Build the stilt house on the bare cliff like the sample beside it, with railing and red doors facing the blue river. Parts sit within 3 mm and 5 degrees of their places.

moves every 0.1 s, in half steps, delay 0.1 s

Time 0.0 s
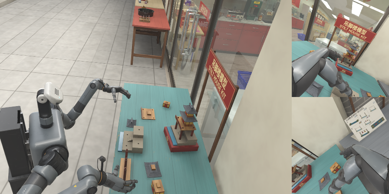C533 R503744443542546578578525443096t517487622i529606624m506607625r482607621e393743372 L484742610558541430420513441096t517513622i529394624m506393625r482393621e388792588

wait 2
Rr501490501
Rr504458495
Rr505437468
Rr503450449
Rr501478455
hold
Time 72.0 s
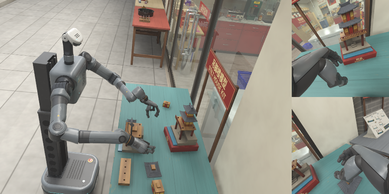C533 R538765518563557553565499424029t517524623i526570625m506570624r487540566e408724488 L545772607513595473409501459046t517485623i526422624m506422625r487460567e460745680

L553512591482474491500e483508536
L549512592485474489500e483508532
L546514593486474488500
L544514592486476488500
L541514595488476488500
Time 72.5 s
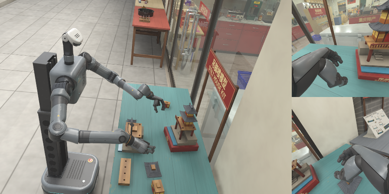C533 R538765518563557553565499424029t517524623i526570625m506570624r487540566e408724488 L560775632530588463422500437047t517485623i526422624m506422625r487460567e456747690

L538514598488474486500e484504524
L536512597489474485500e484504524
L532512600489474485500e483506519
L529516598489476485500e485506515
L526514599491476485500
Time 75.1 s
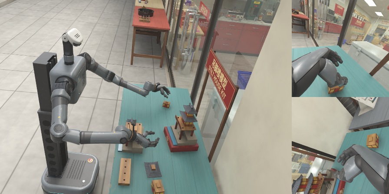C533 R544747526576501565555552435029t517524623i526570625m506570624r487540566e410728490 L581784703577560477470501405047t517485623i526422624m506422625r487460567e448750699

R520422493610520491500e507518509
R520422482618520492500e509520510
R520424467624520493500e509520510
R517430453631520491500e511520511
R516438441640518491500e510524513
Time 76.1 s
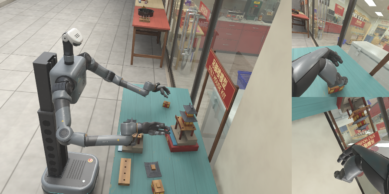C533 R552717495573470438567512573029t517524623i526570625m506570624r487540566e415737496 L581784703576560477470501405047t517485623i526422624m506422625r487460567e448750699

R503530430645516480500e512522518
R502540438641518478500e512522518
R501548446635518476500e512520518
R501556455631520476500e510518517
R500560463624524478500e512518518
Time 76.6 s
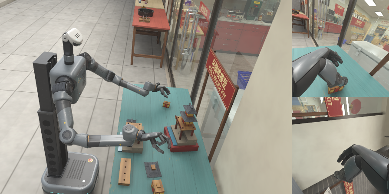C533 R553730477566549443565425511029t517524623i526570625m506570624r487540566e418743500 L581784703576560477470501405047t517485623i526422624m506422625r487460567e448750699

R499562471615526478500e510516517
R499562480605526481500e509514515
R499560487596526483500e509512515
R499556493588526486500e509512515
R497550497576524488500e508510512
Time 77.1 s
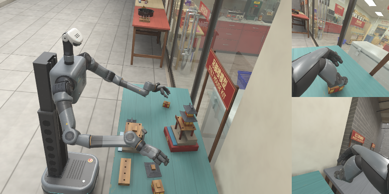C533 R553748472571570493543449425029t517524623i526570625m506570624r487540566e420747505 L581784703576560477470501405047t517485623i526422624m506422625r487460567e448750699

R498546499564522492500e505508509
R497540501554520494500e505506509
R497532503543516496500e504504506
R497524503531512498500e502502505
R498514504520508499500e503502503
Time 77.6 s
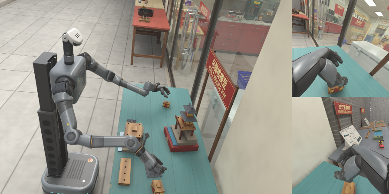C533 R552759473577562516524494403029t517524623i526570625m506570624r487540566e422749507 L581784703576560477470501405047t517485623i526422624m506422625r487460567e448750699

R499504502e502502501
hold
R500500500500500500500
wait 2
R498516499t500495500i500505500m500505500
R499538497t500489500i501511500m500511500
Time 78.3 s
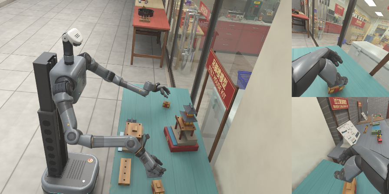C533 R552760474578560518522500402030t517524623i526570625m506570624r487540566e422750508 L581784703577560477470501405047t517485623i526422624m506422625r487460567e448750699

R500568496498502499500t500485500i501515500m500515500
R502592496t500483500i502516500m500517500e500522526
R501602498t500482500i502517500m500517500e504522528
R499592497t500483500i502517500m500517500e509522532
R498568499498500499500t500488500i501510500m500512500e510516528
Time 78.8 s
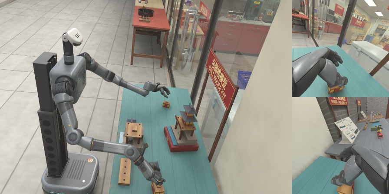C533 R552780473578560517521499402072t517503624i528591625m506591625r487540566e423755513 L581784703576560477470501405047t517485623i526422624m506422625r487460567e448750699

R500544500t500494499i501505499e508508518
R500520500
hold
R500498500
hold
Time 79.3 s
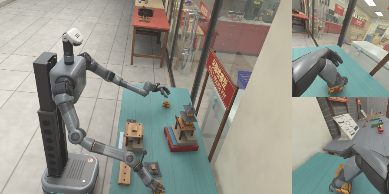C533 R552791472578560516521499402093t516491623i528599626m506603625r487540566e425757517 L581784703576560477470501405047t517485623i526422624m506422625r487460567e448750699

R500502500
R499510502
R497518501
R498528499
R500532500
R500534500
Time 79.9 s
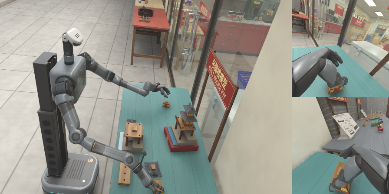C533 R552795472578560516521499402094t516491623i528598626m506603625r487540566e425758519 L581784703577560477470501405047t517485623i526422624m506422625r487460567e448750699

R500534500t500505501i500502499m500498500
R499530497500502500500t500507501i500499499m500496500
R500522500i500500499m500496500
R500512500t500502500i500502498m500496500
Rt500499500i501507498m500495500
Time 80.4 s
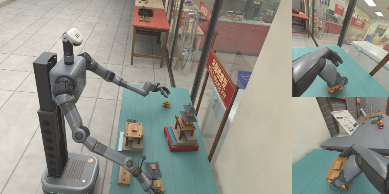C533 R552803472578560516521499402085t517496624i528596627m506599625r487540566e429759524 L581784703577560477470501405047t517485623i526422624m506422625r487460567e448750699

Rm500495500
Rm500495500
Rt500504501i500502500m500499500
Rt500513502i500497501m500497500r500500498
Rt500521502i500493502m500492500r500500497
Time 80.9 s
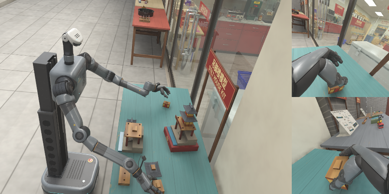C533 R552804472578560516521499402087t517494623i528600625m506595625r487540566e430759524 L581784703576560477470501405047t517485623i526422624m506422625r487460567e448750699

Rt500521502i500492502m500489500
Rt500517501i500492501m500487499r500500497
Rr500500497
Ri500493501
Rr500500497
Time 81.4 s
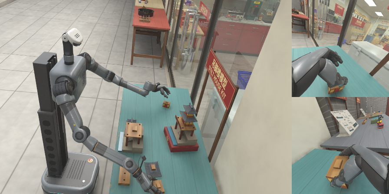C533 R552803472578560516521499402080t517500624i528597626m506596625r487541561e430759524 L581784703577560477470501405047t517485623i526422624m506422625r487460567e448750699

R500498500
R499484502
R499466508r500501498
R491448537501502498500e459510483
R481440566
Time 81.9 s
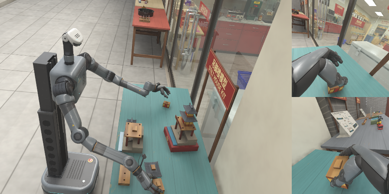C533 R552797476579560515520499402080t517500624i528597626m506596625r487541558e424760521 L581784702576560477470501405047t517485623i526422624m506422625r487460567e448750699

R475442583500504500500r500501499
R473446593500504500500
R473450593500504500500
R470454594500504500500e470522525
R467454595501506498500e474520526
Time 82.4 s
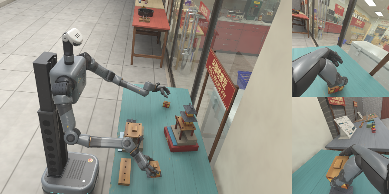C533 R544783500579560511515499401080t517500624i528597626m506596625r486542557e413767526 L581784703576560477470501405047t517485623i526422624m506422625r487460567e448750699

R467456595501506498500
R466458594500504500500
R466458594500504500500
R464460593500506500500e489514537
R461462594500506500500e492512536
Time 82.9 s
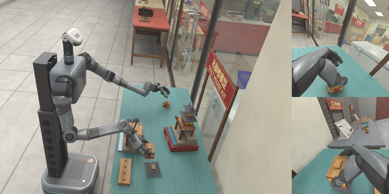C533 R535773523580560508510499401080t517500624i528597626m506596625r486542557e409772535 L581784703576560477470501405047t517485623i526422624m506422625r487460567e448750699

R461464594500504500500e494512541
R459464594498504499500e497510538
R457466595498506499500e504504517
R457470595500506500500e510500513
R455474594500506500500e518498509
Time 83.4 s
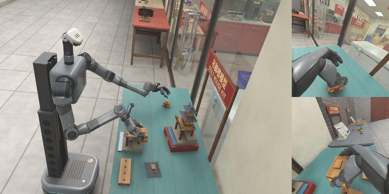C533 R522763551580560502504498400080t517500624i528597626m506596625r486542557e408774544 L581784703576560477470501405047t517485623i526422624m506422625r487460567e448750699

R452478595500506500500e516500519
R453492589500504500500e506504533
R459504578500504500500e497506538
R475518550
R491526522
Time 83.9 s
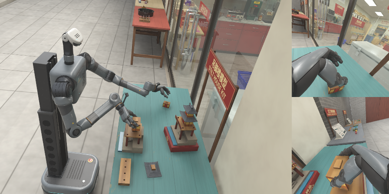C533 R511762571581559499500498400080t517500624i528597626m506596625r486542557e410775550 L581784703576560477470501405047t517485623i526422624m506422625r487460567e448750699

R498520504
hold
hold
hold
hold
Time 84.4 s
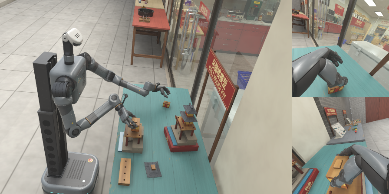C533 R511765572580559499500498400080t517500624i528597626m506596625r486542557e408775551 L581784703576560477470501405047t517485623i526422624m506422625r487460567e448750699

hold
hold
R500502500502502501500
R499504502
R499504502500502500500
R498504499
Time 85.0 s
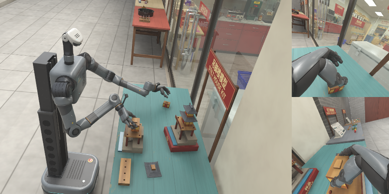C533 R511766573580560498498499400080t517500624i528597626m506596625r486542557e408775551 L581784703576560477470501405047t517485623i526422624m506422625r487460567e448750699

R498504499
R498504499
R500504500
R500504500
R500508500
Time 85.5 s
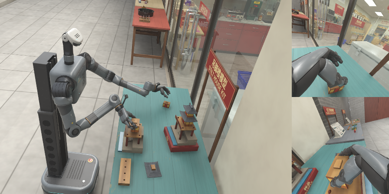C533 R511767573580560498498499400080t517500624i528597626m506596625r486542557e407775551 L581784703576560477470501405047t517485623i526422624m506422625r487460567e448750699

R500510500
R498510499
R498510499
R500510500t502516501i500494501m499487500
R500506500
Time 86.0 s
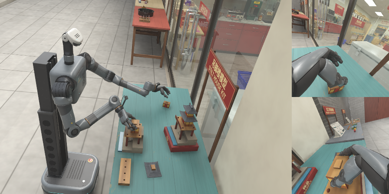C533 R511770572580560498498499400080t517500624i528597626m506596625r486542557e406775551 L581784703576560477470501405047t517485623i526422624m506422625r487460567e448750699

hold
hold
R500502500t500508501i500497501m500493500
Rt499500500i500499500m500499500
Rt500499500i500501500m500501500
Rt500499500i500501500m500502500
Rt500499500i500502500m500502500
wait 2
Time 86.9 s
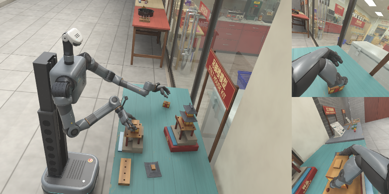C533 R511771573580560498498499400086t517497624i528601625m506599625r486542557e406775551 L581784703577560477470501405047t517485623i526422624m506422625r487460567e448750699

Rt500500501
R500490500t500497500i500501500m500503500
R500474500
R501448498e523496503
R502422496499496502500t500498499i500502499m500502500r500499504e535494504
R508422486500488506500t500504500i500497500m500494500r500498510e535492499
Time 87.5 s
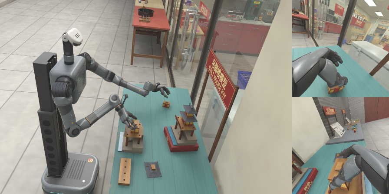C533 R511765572580560498498499400091t517494624i529601625m506602625r486542557e408775551 L581784703576560477470501405047t517485623i526422624m506422625r487460567e448750699

R519446471499478513500t500510500i499491500m500488500
R524472462498470514500t500512500i499493499m500488500e517490459
R524490458498468516500t500510500m500488500e509490447
R524500458496468516500t500510500i500495499m500488500e503490451
R525506461496468516500t500511500i499491500m500488500e499490456
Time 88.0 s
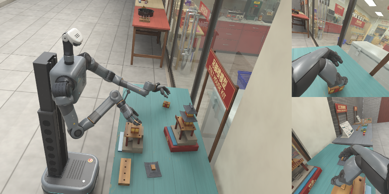C533 R516753564570570515523499403065t517507624i528590625m506586625r487540567e415772542 L581784703576560477470501405047t517485623i526422624m506422625r487460567e448750699

R525512461494468515500t500509500i499490500m500490500
R525516461494468515500t500508500i499490500m500495500
R525518461492468514500t500502500i500496500m500497500
R525518461492468514500t499502500i499494500
R525520461490468513500t500502499i500497499m500497499
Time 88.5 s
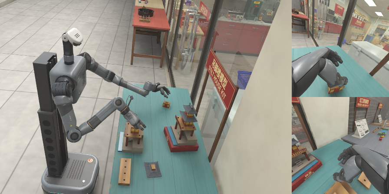C533 R523757554551581530552498414042t517518624i526578625m506575625r487540567e415769531 L581784703576560477470501405047t517485623i526422624m506422625r487460567e448750699

R525522461488470512500t500509498i500494499m500495499r500500498
R527524461488470512500t500501500i500499500m500501500r500499500
R526526463488468512500r500500501
R526528463487468510500r500500501
R526528463487468510500m500501500
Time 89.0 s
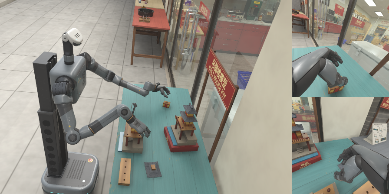C533 R528764544532589533573499432036t517521624i526574625m506573624r487540566e417764523 L581784703576560477470501405047t517485623i526422624m506422625r487460567e448750699

R524528462487468510500t500499500
R524530462486468507500
R525532465484470507500
R525534465484470507500
R525536465484468507500
